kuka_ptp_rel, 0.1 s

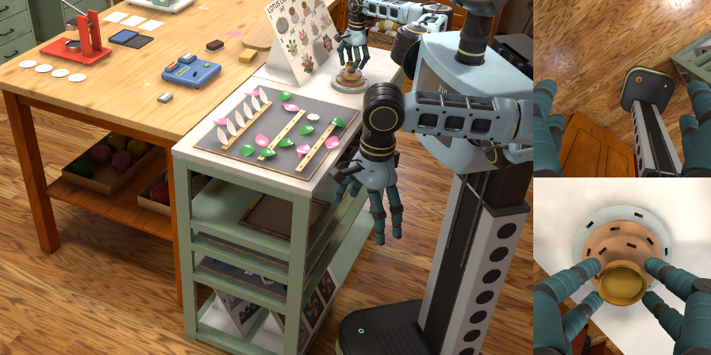R joints 97 138 -100 79 -94 84 -168, 23 -713 945, 0 0 -100, 33 -94 0, 38, tips 18 -26 131, 19 28 131, -19 27 131, -19 -27 131. L joints -15 128 26 99 -53 90 -53, 430 348 1190, 0 0 -100, 24 -97 0, 112, tips 19 66 131, 19 -66 131, -19 -66 131, -19 66 131. Torso joints 737. Base. Camera 855 1163 1918, -22 -78 -59, -97 25 3

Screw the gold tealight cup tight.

R: PTP_REL {A1 -0.07, A2 -0.02, A3 0.08, A4 0.00, A5 0.04, A6 0.05, A7 0.00}
R: GRIP(29.7)
R: SET_thumb({thumb_x 0.0, thumb_y 4.3, thumb_z 0.0})
R: SET_index({index_x 0.0, index_y -3.1, index_z -0.4})
R: SET_middle({middle_x 0.0, middle_y -3.7, middle_z -0.4})
R: SET_ring({ring_x 0.0, ring_y 3.4, ring_z 0.0})
